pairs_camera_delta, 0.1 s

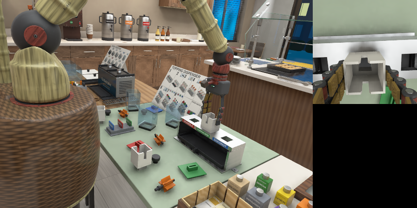R 248 62 1020, -8 93 36, 56 34 -76, 64. Base. Camera 1337, 8 -93 -36

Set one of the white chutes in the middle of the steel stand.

position x=+0 y=+1 z=+1 rotation rx=-0.2 ry=+0.0 rz=+0.0 grip=+22 | base forward=+0 left=+0 turn_left=+0.0
